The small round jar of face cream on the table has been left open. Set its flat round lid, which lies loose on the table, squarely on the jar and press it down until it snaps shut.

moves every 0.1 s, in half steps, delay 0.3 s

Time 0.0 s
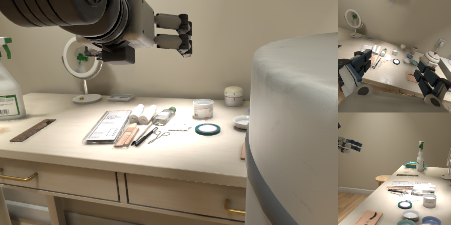C518 R492513375524531592597495476120e484411312

hold
R506500512496500500500
R517502533492500502495
R532504559486498504500
R545510581480498507494
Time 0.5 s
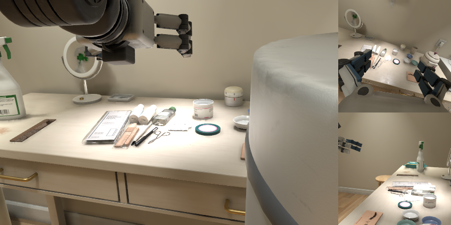C518 R492513375524531592597495476120e484411312

R551516590478498507500
R553522592476498507495
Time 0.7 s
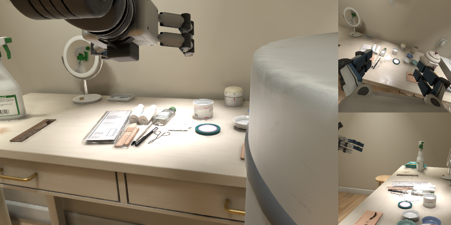C518 R494513379524534591597495476116e486410315

R551528590476496507500
R549534588476496507495
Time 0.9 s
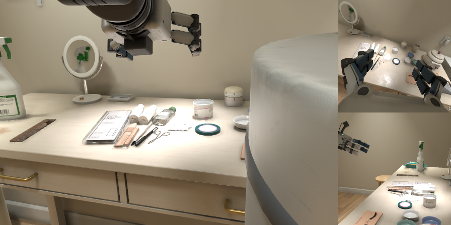C518 R500515390522543587597496477112e497406325

R549542586478496507500
R547550585476496507496
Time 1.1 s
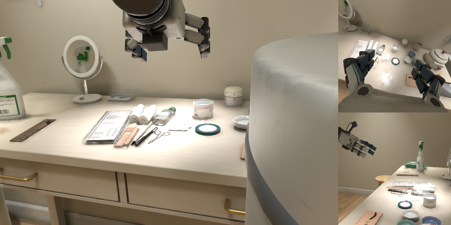C518 R504517397521549585598496478108e500406328

R545556581476498507500
R543562579476498507496
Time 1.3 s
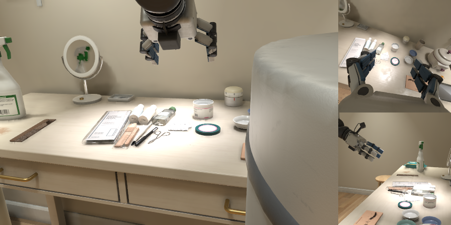C518 R510522408518557580598496480104e511406338

R538570571476498507500
R536578567476496507500
